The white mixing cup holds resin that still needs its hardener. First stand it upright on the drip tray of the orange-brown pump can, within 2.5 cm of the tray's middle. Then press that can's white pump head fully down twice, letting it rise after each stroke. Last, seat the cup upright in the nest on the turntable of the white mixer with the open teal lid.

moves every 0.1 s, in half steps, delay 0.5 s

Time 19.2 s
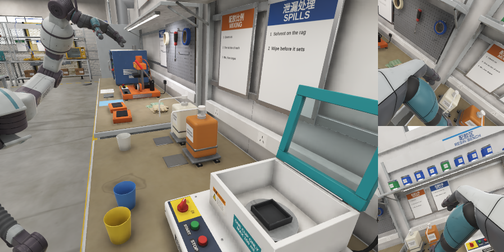C522 R384491354525548584593463494119t521486652i530630654m506630655e334573246 L404495522567562459459485410119t521513652i530370654m506370654e291544560

hold
R502506510t500503501i500497501m500496500
R506514525499500502500t500504501i500495501m500495500
R511528550498500504500t500505501m500495500
R514540571496500505500t500504501i500497501m500498500
R519548585496502505500t500510502i500493501m500496500
R519552589496502505500t499500500i500499500m500499500
R517556593495502506500t500498499i500502499
R519556594495500506500
R520556592495500506500m500501500
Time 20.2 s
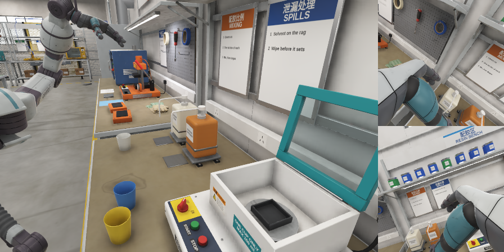C522 R385495361524549584593465494113t522491653i530624655m506625654e337572248 L404495522567562459459485410119t521513652i530370654m506370654e291544560

R521558590495502506500t500499500
R519560589494502508500
R517562588496502509500
R517564588494502508500
R518564587495502506500
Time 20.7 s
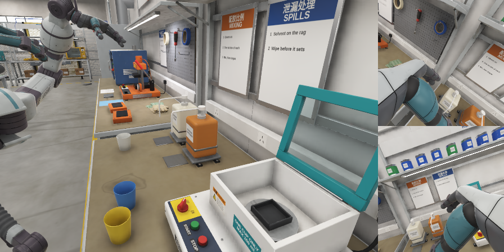C522 R390510385521554581595470495111t521493653i530624655m506624654e349570257 L404495522567562459459485410119t521513652i530370654m506370654e291544560

R519566585495502506500
R519568585494502508500
R517570584494500508500e531476546
R518572582494500508500e527474544
R516572577495502506500
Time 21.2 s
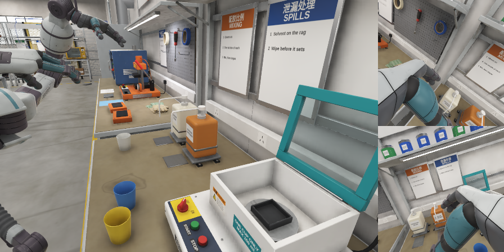C522 R395525406519559578597476495112t521492653i530624655m506624654e363569271 L404495522567562459459485410119t521513652i530370654m506370654e291544560

R517576575494502508500
R518578573494502508500
R519580571494502508500
R517582570495502506500
R515582570495502506500
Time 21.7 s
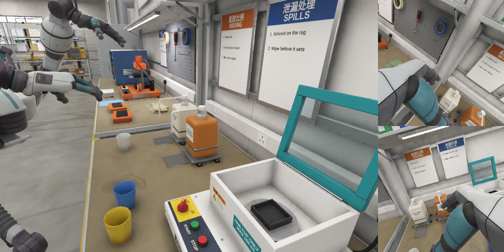C522 R400546431514565575599484496112t521492653i530624655m506624654e374566286 L403495522567562459459485410119t521513652i530370654m506370654e291544560

R515582570495502506500e520500554
R515582570495502506500e517450544
R514582571495502506500e514414545
R513580570495500506500e511404550
R513576564496500505500e511436561
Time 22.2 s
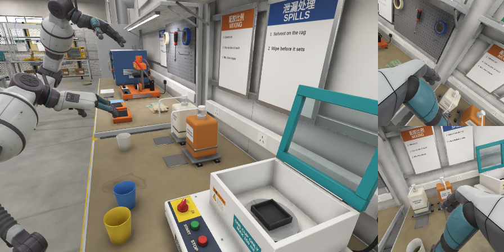C522 R405567450510570571599490495112t521492653i530624655m506624654e382572303 L404495522567562459459485410119t521513652i530370654m506370654e291544560

R512570557497502505500e513488560
R510560547497502505500e512516557
R507548541
R503534530499500502500
R500524522499500502500
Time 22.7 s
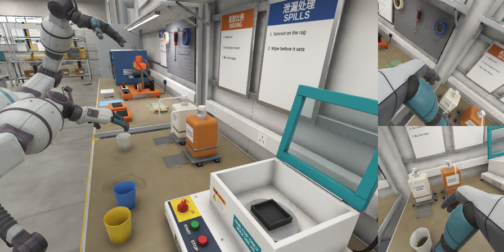C522 R409589469507574567600496494112t521492653i530624655m506624654e387560318 L403495522567562459459485410119t521513652i530370654m506370654e291544560

R501514512
R502506505
hold
hold
R499502502t500501500
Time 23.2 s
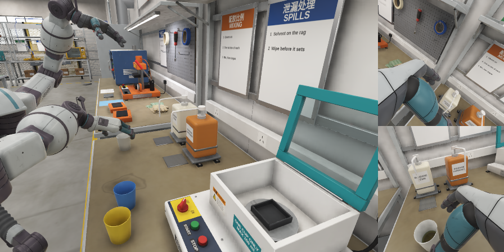C522 R410603480504575566600500494112t521492653i530624655m506624654e390561331 L404495522567562459459485410119t521513652i530370654m506370654e291544560

R502516519t500504500i500497500m500496500
R503534535t500507500i500493500m500493500
R504546546t500509500i500491500m500490500
R505546545t500510500i500490500m500490500e503548548
R502538537t500511500i500490500m500489500e501566540
R501528525500502500500t500511500i500490500m500489500e499554524
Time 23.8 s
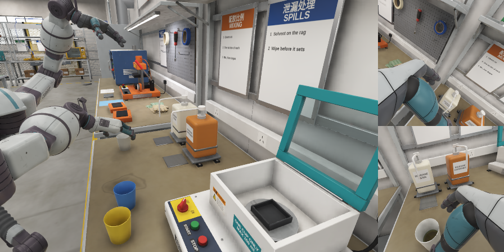C522 R411604481504575566600500494112t521492653i530624655m506624654e390562333 L404495522567562459459485410119t521513652i530370654m506370654e291544560

R501516512t500511500i500490500m500489500e499526515
Rt500510500i500489500m500489500
Rt500497500i500489500m500490500
Rt500501500i500499500m500499500
Rt500509499i500499499
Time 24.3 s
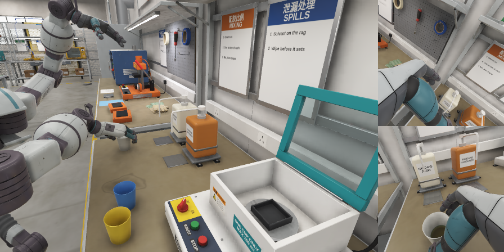C522 R412614492504576565600500494084t521506653i530610655m506610654e391573343 L404495522567562459459485410119t521513652i530370654m506370654e291544560

R500500500t501518498i500497499m500500499
Rt501514499i500493499m500497499
Rt501514499i500488499m500492499
hold
Rt501515498m500492499
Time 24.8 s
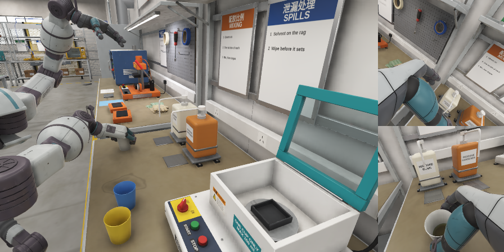C522 R412616493504576565600500493063t521513653i530596655m506596655e391576345 L404495522567562459459485410119t521513652i530370654m506370654e291544560

R500496500 L503502499t500499501i500501501m500502500
R500484500 L514508494t500495501i500505501m500505500
R504470497 L531514486502502501500t500492501i500508501m500508500
R516454490500504500500 L553524477504504502500t500489501i500508500m500510500
R535448479500508500500 L572532470504504502500t500489501i500505498m500511500
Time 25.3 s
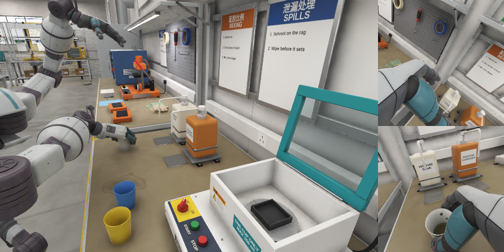C522 R412616493504576565600500493060t521518653i530597655m506597654e391576345 L404495522567562459459485410119t521513652i530370654m506370654e291544560

R559460464500514500500 L584538465504504500500i500503498m500511500
R579482452500518500500 L589540463504506500500i500504499m500510500
R589496445500518500500 L590542461505506503500t500498498i500507500m500510500
R591500446500520500500 L590542461505506503500t500495499i500509500m500511500
R591500446500522500500 L590542461506506501500t500492500i500510500m500511500e573494500
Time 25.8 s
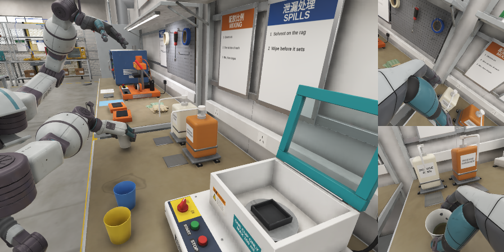C522 R413611492505576565600500492059t521517653i530597655m506597655e391573344 L410498519566563459458486410106t521506653i530381657m506378654e295543561

R588500447499522497500 L589542463506506501500t500490500i500510500m500511500e578500500
R588502447499520497500 L589542463506506501500t500489500i500511500m500511500e580502496
R588502447500520500500 L589542463504506500500t500490500i500511500m500511500e579504494
R590502448500522500500 L590542461504506500500t500490500i500511500m500510500e584510492
R590504452501520498500 L588542460507506499500t500490500i500511500m500510500e588516489
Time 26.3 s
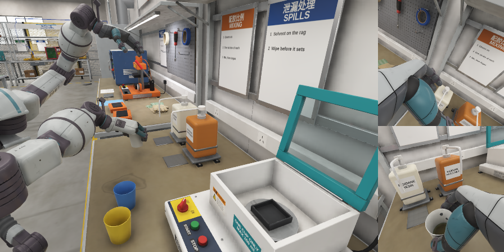C522 R433605480515576564597501477059t521517653i530597655m506597655e391570337 L433509510562566459454489412081t522495653i530391655m506396654e311540561

R587508462501518498500 L587544462507506499500t500490500i500511500m500511500
R582510473500516500500 L584544463506504501500t500490500i500510500m500505500
R561512489498510499500 L571538468504504500500t500489500i500506500m500505500
R537516502 L556530476503504499500t500489500i500506500
R522516509501504498500 L544522479503504499500t500497499i500504499m500503499
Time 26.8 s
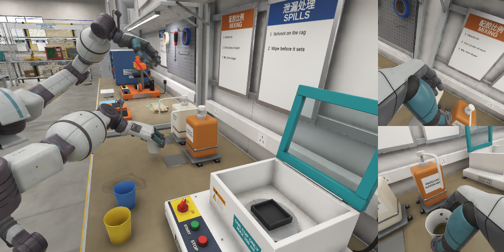C522 R458606466527576560591500459059t521517653i530597655m506597655e390570333 L457520500559570459449493414048t522480653i530409655m506414655e333540560

R518516509 L541520480503502499500t500499500i500501500m500501500e554538484
R513516504 L538522481503502499500t500498500i500501500e530508488
R508514502 L534522485t500496499i500502499m500501499e503470493
R502510501 L528516484502502501500t501485496i500510497m500505498e488448497
R499510502 L526514484t499498500i500501500m499500500e487440494
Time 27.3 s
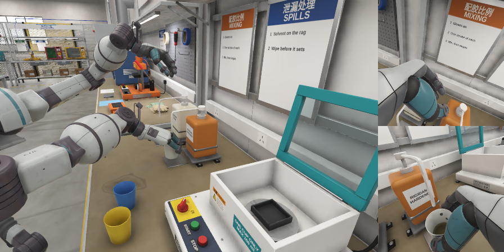C522 R476609460533576556586500449059t521517653i530597655m506597655e391571337 L477531491556573460445497417020t522464654i530422655m506424655e355549556

R502512501 L530518483501502498500t500499500i500499500m500499500e491444491
R502514501 L540528482503502499500t499506502i500495502m500497501e500448487
R502512501 L549536477502504501500t500503501
R500508500 L543536474502504501500i500499501e524478483
L529530481e521494488
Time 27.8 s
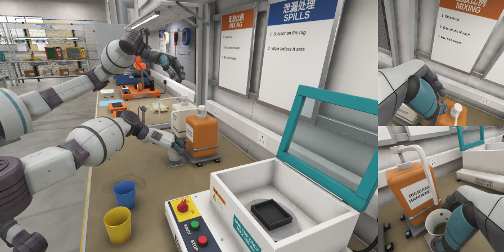C522 R480613462534575556586500448059t521517653i530597655m506597655e391574340 L487537487554574461443498418009t522457652i530428653m506427653e362547553

L515518492e512502494
R499504502
hold
L500500500
R500500500
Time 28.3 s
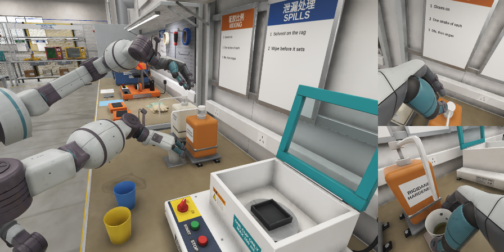C522 R480615462534575556586500448059t522517653i530597655m506596654e391575340 L497545481552576461441500419013t521459653i530425655m506425654e363534549

hold
hold
hold
Ri499491499m500494499 L504502497
Rt500507500i500496500m500497500 L513506491
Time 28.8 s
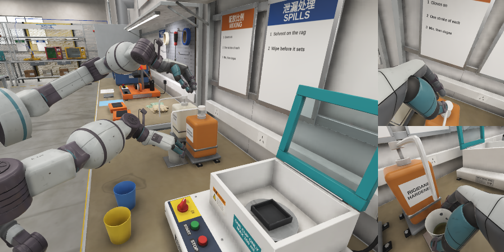C522 R480615462534575556586500448059t522517653i530597655m506596654e391575340 L499547480553575461441500420013t521459653i530426655m506425654e365534548

Rt500499500i501500500m501500500 L524512483
Ri500501500m500501500 L534518476
L537522474
Rt500500499i500501500m500501500 L537526474
Rt500499500i500502500m500502500 L532530475
Rt500495500i500505500m500506500 L523532484
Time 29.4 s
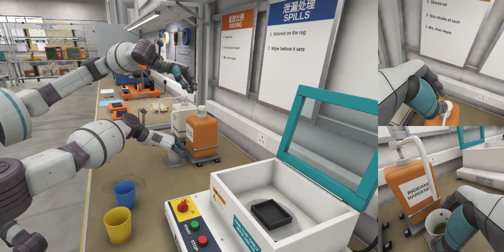C522 R480615462534575556586500448060t522517653i530597655m506597655e391575340 L500547479553575461441500419013t521459653i530426655m506425654e365533547

Rt500492501i500508500m500509500 L513534491
Rt500493500i500508500m500509500 L506536496
L502538501
L500536500
L500536500
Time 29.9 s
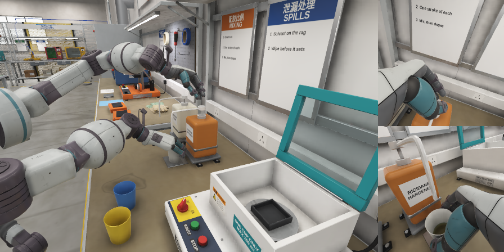C522 R480615462534575556586500448064t522515653i530600655m506599655e391575340 L509554473553576461441500420013t521459653i530426655m506425654e371523540

L500534500
L500534500
L500534500m499499502
hold
Lm498500503
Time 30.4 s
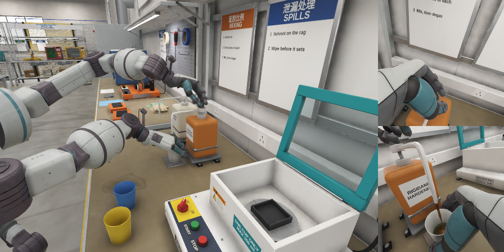C522 R480615462534575556586500448082t522507653i530609655m506609655e391575340 L511562472553575461441500420012t521459653i530426655m506426654e374526540

hold
hold
Lm498499503
R505506503
R508506502 Lm497499503
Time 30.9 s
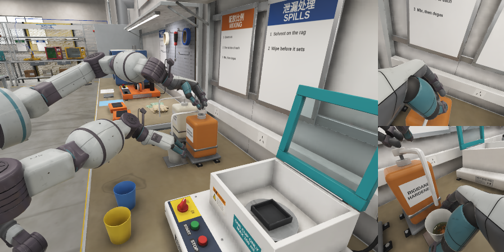C522 R479615462534575556586500448082t522507653i530609655m506609655e391575340 L511564471555574461440502420013t521459653i530426655m507425653e374528541

hold
hold
R504504502 Lm498498503
hold
hold
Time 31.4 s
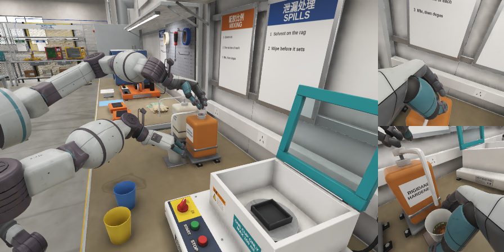C522 R479615462534575556586500448082t522507653i530609655m506609655e391575341 L511563472555574462440502420012t521459653i530426655m507426654e374528541

L503520499
L503502499
L503484499m498497502
L500472500
L500476500
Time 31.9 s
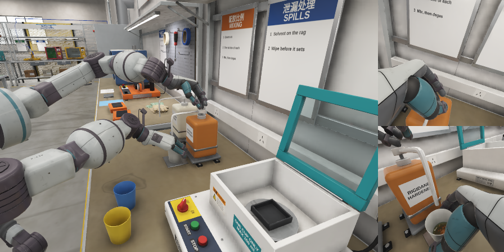C522 R480615462534575556586500448082t522507653i530609655m506609655e391575341 L511563472555574462440503420012t521459653i530426655m506426655e374528541

L502484501m499498500
L502494501m502501498
L500502500
L500516500m502501499
L500528500
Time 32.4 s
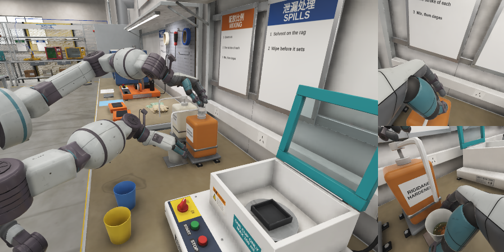C522 R480616462534575556586500448082t522507653i530609655m506609655e391575341 L511560471553575461440501420013t521459653i530426655m504426656e373525540

L500536500e501508503
L500534500
L500532500
L500532500m499500500
L500530500
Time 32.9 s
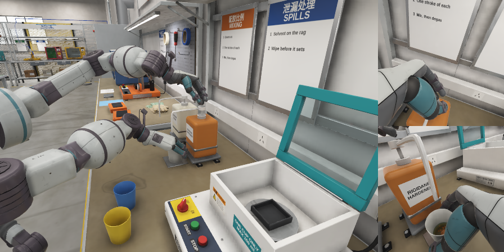C522 R480616462534575556586500448082t522507653i530609655m506609655e391575341 L511559471553575461441500420013t521459653i530426655m506425655e373525540

hold
Lm498500502
hold
L502526501t500502500i500498500m498498502
R499494493t500497500i500504500m500504500 L502506501t500505500i500495500m498494502
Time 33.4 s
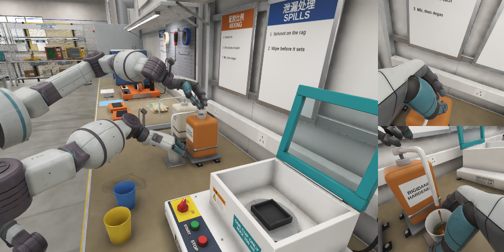C522 R480615462534575556586500448082t522507653i530609655m506609655e391575341 L511563472554575461441501420013t521459653i530426655m507425654e373527540

R491482482t500493500i500507500m500507500 L500476500t500508500i500491500m498489502
R483462467t500490500i500510500m500510500 L490440497498496504500t500510500i500490500m498485502
R473442454t500489500i500510500m500510500 L473418496498492504500t500511500i500489500m498482502
R463434440t500490500i499509500m500510500 L445422494499488502500t500511500i500489500m500485500
R456440430t500490499i500509499m500510500 L419448492501486503500t500511500i500489500m502491499
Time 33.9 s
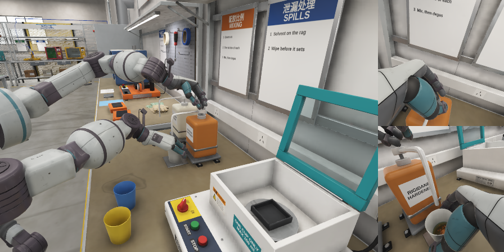C522 R480615462534575556586500448082t522507653i530609655m506609655e391575341 L511563472554574461440502420013t521459653i530425655m506426653e373527541

R453452422499502502500i500506499 L406486492501484503500t500511500i500489500m502493499
R451464417499506502500e476442415 L404514491501484503500t500511500i500490500m501493500
R453474413499508502500e472436415 L413544491500484504500t500511500i500490500m500491500
R456478408499508502500e469456416 L425566490502482505500t500511500i500489500m500490500e492516512
R458486404499510502500 L437584492502482505500t500511500i500489500m500489500e499514506
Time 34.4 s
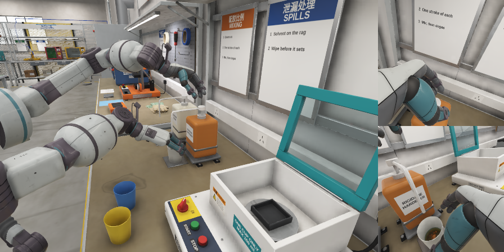C522 R474604452534575556585500448111t522492653i530624655m506623655e390569329 L505549471555575463445499417045t521474653i530410655m504406655e370521540

R461488401499510502500 L451592492500482504500t500511500i500489500m500489500e505514504
R463492402499510502500 L456598494500484504500t500511500i500490500m500489500
R463494402499510502500 L460600496502484505500t500510500i500491500m500490500
R464496400499512502500 L465600494500484504500m500494500
R466496399499512502500 L470598494501486503500
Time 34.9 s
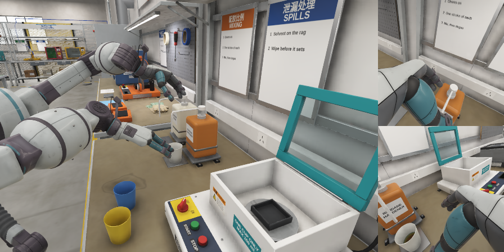C522 R462595430538575554582499443119t522486652i530628654m506630655e383558306 L482554469559576472458499409078t521491653i530393655m506393654e364526545

R466496399501512503500 L476592495501490503500e521510493
R466496399499512502500 L482582496e519512493
R466496401500510500500 L494566495e519512493
R466496401500510500500 L502554496e518506491
R466498399499510502500e431494431 L507540495e519502489
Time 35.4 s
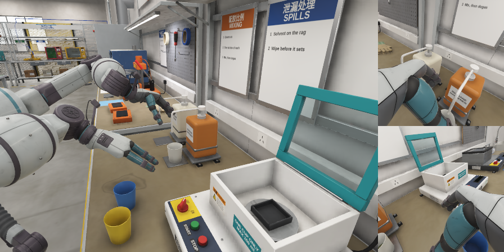C522 R452592404543575550576499435119t522486652i530628654m506630655e372556285 L470579468561577480472498404111t521508653i530376655m506376655e367531546

R466496399499510502500e428494434 L509526495e517500488
R467494407499510502500e427498436 L508514497
R469496416500508500500e432502447
R477496433500506500500
R482498449499504502500 L499500502
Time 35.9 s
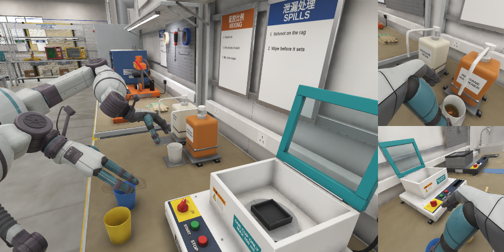C522 R443590377549574546569499428119t522486652i530628654m506630655e357556265 L467599467561577483476498403112t521508653i530376655m506376655e372535544

R492498471
R498500490500502500500
R500500500
hold
hold
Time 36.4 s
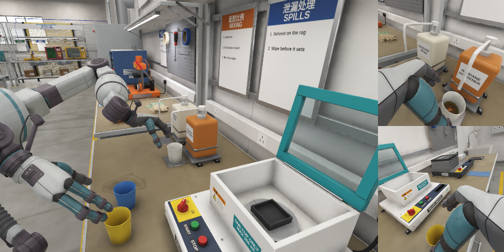C522 R435589354552574542564499423119t522486652i530628654m506630655e339556249 L469602466561578483476498403112t521508653i530376655m506376655e374535543

R500500500 L500500500
hold
R498498499
hold
hold
